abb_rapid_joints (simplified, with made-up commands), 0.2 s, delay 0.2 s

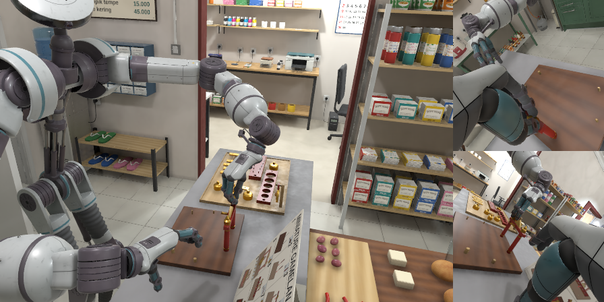R joints 22 50 -3 97 108 -66 -64, 617 -355 994, 22 43 -87, 37 79 49, 119, tips 21 -14 152, 30 130 154, 6 130 154. L joints 101 26 -104 78 130 -63 -78, 687 -21 1010, 0 -1 -100, 44 90 -1, 2, tips 27 -44 152, 34 -67 153, 9 -66 154. Torso joints 545. Base. Camera 909 -969 1620, -24 88 -41, 96 28 4
T_ROB_R: MoveAbsJ [22.0,50.2,-2.7,96.9,108.2,-66.3,-64.1], v10, fine, tool0;
T_ROB_R: g_MoveTo 119.0;
T_ROB_R: Set_thumb [21.3,-13.6,151.9];
T_ROB_R: Set_index [29.9,129.6,153.6];
T_ROB_R: Set_middle [5.8,130.3,154.5];
T_ROB_L: MoveAbsJ [100.9,26.1,-103.9,78.2,129.8,-62.6,-78.2], v10, fine, tool0;
T_ROB_L: g_MoveTo 2.1;
T_ROB_L: Set_thumb [27.4,-44.1,152.1];
T_ROB_L: Set_index [33.6,-67.1,153.3];
T_ROB_L: Set_middle [9.3,-66.1,154.4];
Set_torso [544.9];
Set_base [0.0,0.0,0.0];

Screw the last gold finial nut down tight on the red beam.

T_ROB_R: MoveAbsJ [22.0,50.5,-2.3,97.5,108.3,-66.2,-63.8], v30, fine, tool0;
T_ROB_R: Set_thumb [21.2,-13.5,151.9];
T_ROB_R: Set_index [30.0,129.5,153.6];
T_ROB_R: Set_middle [5.7,130.2,154.5];
T_ROB_L: MoveAbsJ [101.6,26.8,-103.5,79.8,128.9,-63.2,-77.1], v40, fine, tool0;
T_ROB_L: g_MoveTo 1.0;
T_ROB_L: Set_thumb [27.8,-43.8,152.1];
T_ROB_L: Set_index [33.6,-68.0,153.3];
T_ROB_L: Set_middle [9.4,-66.2,154.3];
Set_torso [543.2];
Set_base [0.1,0.1,0.0];
